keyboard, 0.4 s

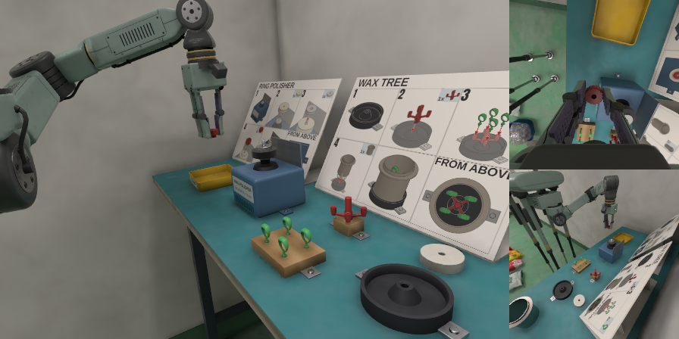R -113 117 748, 0 100 0, 82 0 58, 27. Camera 305, -3 29 96, 100 10 0

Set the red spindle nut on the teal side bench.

> a40 f44 w10 e16 x27
